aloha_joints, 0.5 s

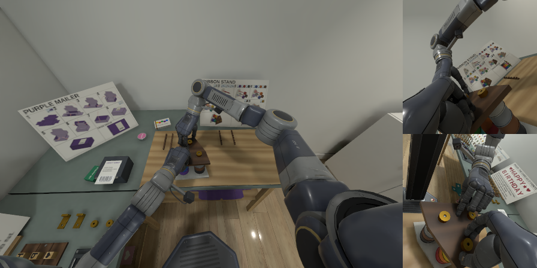R joints 10 81 -78 47 113 -97 -95, 510 -18 164, 0 0 -100, -70 72 0, 32, tips 15 23 125, 24 70 126, 6 70 126, -10 40 66, -21 39 59. L joints 79 21 -121 124 -11 -44 29, 429 -7 154, 51 -30 -81, -70 40 -59, 0, tips 21 -44 80, 17 -51 125, 6 -44 75, -10 -40 66, -23 -38 59. Torso joints 581. Base. Camera 109 -12 642, 67 -10 -73, -15 -99 0
[1.381, 0.365, -2.114, 2.165, -0.191, -0.762, 0.511, 0.00, 0.021, -0.044, 0.080, 0.017, -0.051, 0.125, 0.006, -0.044, 0.075, -0.010, -0.040, 0.066, -0.023, -0.038, 0.059, 0.176, 1.419, -1.365, 0.825, 1.966, -1.693, -1.658, 0.33, 0.015, 0.023, 0.125, 0.024, 0.070, 0.126, 0.006, 0.070, 0.126, -0.010, 0.040, 0.066, -0.021, 0.039, 0.059, 0.581, 0.000, 0.000, 0.000]

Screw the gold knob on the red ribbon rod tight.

[1.377, 0.362, -2.112, 2.135, -0.187, -0.760, 0.507, 0.00, 0.021, -0.044, 0.080, 0.018, -0.047, 0.123, 0.006, -0.044, 0.075, -0.010, -0.041, 0.066, -0.023, -0.038, 0.059, 0.177, 1.422, -1.367, 0.825, 1.961, -1.686, -1.645, 0.14, 0.015, 0.032, 0.125, 0.024, 0.058, 0.126, 0.006, 0.060, 0.126, -0.010, 0.040, 0.066, -0.021, 0.039, 0.059, 0.580, 0.000, 0.000, 0.000]
